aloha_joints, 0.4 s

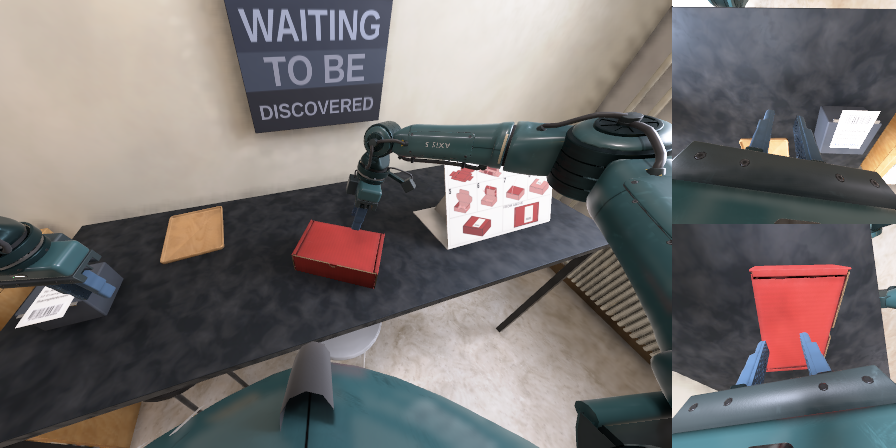R joints 98 26 -106 77 -72 71 -34, 543 -97 141, 0 20 -98, -99 15 3, 44. L joints 107 91 -105 121 -93 85 31, 364 403 161, 14 0 -99, -1 100 0, 28. Torso joints 323. Base. Camera 112 -7 518, 74 -6 -67, -9 -100 0
[1.865, 1.582, -1.832, 2.120, -1.631, 1.480, 0.546, 0.25, 1.716, 0.457, -1.852, 1.346, -1.254, 1.243, -0.601, 0.40, 0.323, 0.000, 0.000, 0.000]

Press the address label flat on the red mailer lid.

[1.865, 1.580, -1.833, 2.117, -1.631, 1.479, 0.545, 0.25, 1.716, 0.457, -1.852, 1.345, -1.254, 1.242, -0.601, 0.40, 0.323, -0.004, -0.045, 0.121]
